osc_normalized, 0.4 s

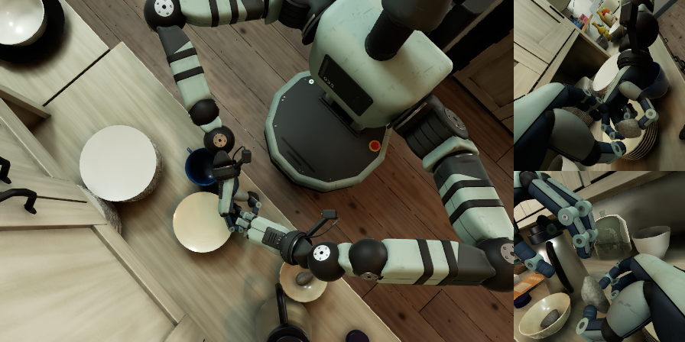R 489 82 128, -14 93 -35, 98 17 8, 16, tips 13 19 91, 14 58 92, 5 38 54, -8 36 48. L 484 94 186, 11 -24 -96, -42 87 -26, 40, tips 13 -13 104, 20 -65 106, 5 -65 105, -8 -34 55. Camera 475 94 1048, -8 -10 -99, -73 68 -1

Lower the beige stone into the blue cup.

[0.004, -0.006, 0.009, 0.035, 0.006, -0.008, 0.99, 0.000, 0.000, 0.000, 0.000, 0.000, 0.000, 0.000, 0.000, 0.000, 0.000, 0.000, 0.000, 0.007, -0.026, -0.023, 0.010, -0.008, -0.029, 0.01, 0.000, 0.000, 0.000, 0.000, 0.000, 0.000, 0.000, 0.000, 0.000, 0.000, 0.000, 0.000]
